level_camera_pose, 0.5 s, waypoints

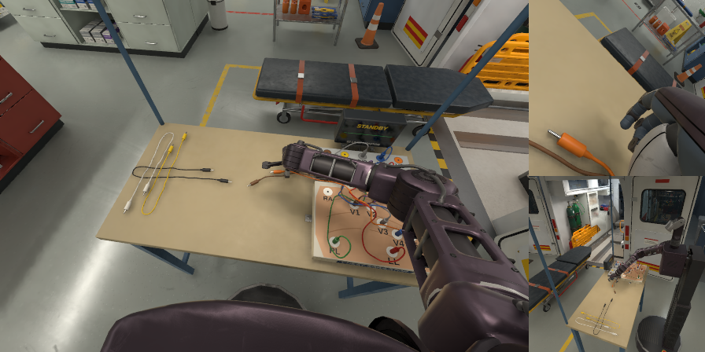R 74 601 426, 0 100 0, 5 0 100, 39, tips 12 4 96, 13 74 96, 5 37 62, -8 34 55, -18 33 50. Base. Head 8 57. Camera 1490, 0 84 54, 100 0 0
R518650357500600500505500600039t500500500i500500500m500500500r500500500l500500500 B500500500 E500500

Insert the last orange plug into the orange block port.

R519639356501600500505500600039
